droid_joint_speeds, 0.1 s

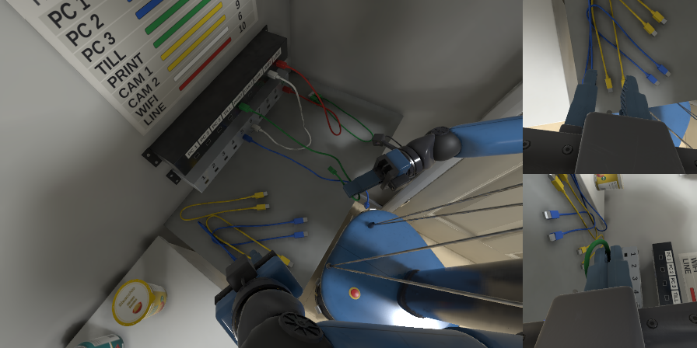R joints -24 -30 94 113 -37 149, 309 22 930, 52 84 -14, 10 10 99, 4. L joints 28 -15 138 21 -101 -38, 385 288 1056, 46 -15 -87, -31 -95 0, 28. Torso joints 804. Base. Camera 308 269 1464, 34 -29 -90, -81 -57 -13

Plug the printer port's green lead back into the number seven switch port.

[0.06, 0.01, 0.01, -0.12, -0.07, 0.10, 1.00, -0.04, -0.02, 0.01, -0.01, 0.02, 0.03, 0.70, 0.000, 0.000, 0.000, 0.00]
